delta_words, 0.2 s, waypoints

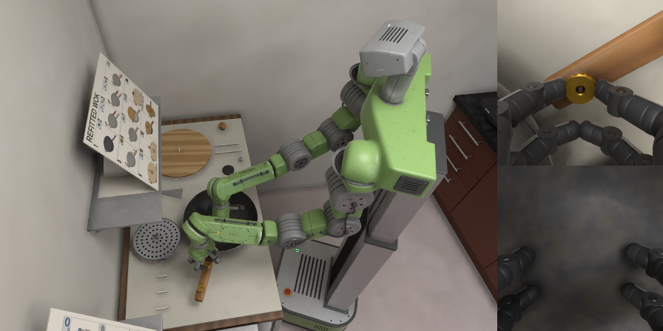R -81 1297 732, -1 100 -1, -1 -1 -100, 70, tips 18 -43 146, 18 43 147, -18 43 146, -18 -43 147. L -135 1223 533, 0 100 0, -69 0 -73, 18, tips 18 17 147, 18 -17 146, -18 -6 142, -18 6 142. Base. Camera 1327, 2 78 63, 100 -2 0

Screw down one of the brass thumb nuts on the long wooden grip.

R right 3 down 14 away 1 tipaway 0 open 1t500500500i500501501m500500500r500504501 L right 7 down 2 away 5 cw 29 close 15t500489496i500515495m500506498r500495498 B500500500
